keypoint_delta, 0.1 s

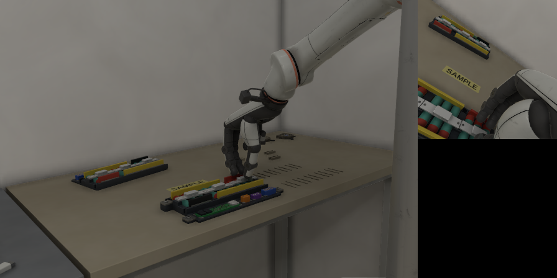R 75 293 1002, -3 100 3, -55 -4 83, 18, tips 21 46 177, 34 86 178, 9 86 179, -14 58 90, -30 55 83. Base. Camera 1149, -1 21 98, 100 3 0

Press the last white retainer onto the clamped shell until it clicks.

R500500500498500504502501496t500503499i500498500m500498500r499500503l500500502 B500500500
